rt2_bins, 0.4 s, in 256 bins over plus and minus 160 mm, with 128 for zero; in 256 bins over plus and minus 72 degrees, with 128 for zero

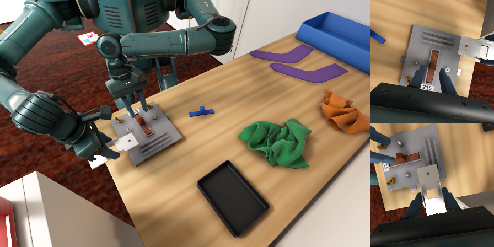R 525 -142 88, -11 32 -94, 94 33 1, 49. L 404 -49 87, 36 13 -92, 34 -94 0, 36. Base. Camera 817 -14 539, -57 18 -80, 28 96 2

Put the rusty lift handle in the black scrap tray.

0 128 128 128 128 128 128 167 125 126 125 128 128 127 171 128 128 128
